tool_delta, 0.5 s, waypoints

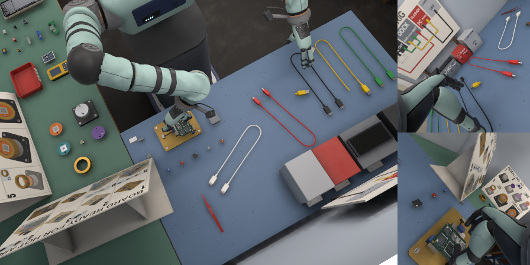R -162 958 311, 0 100 1, -88 1 -48, 27, tips 13 10 91, 14 63 90, 5 36 62. L 222 896 517, 0 100 0, -47 -1 88, 81, tips 13 10 103, 18 -89 104, 3 -90 105. Base. Camera 1000, -9 95 28, 100 10 0

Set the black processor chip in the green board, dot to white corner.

R534502500503505441491t501506500i501494501m500500500 L501500500501500500500 B500500500
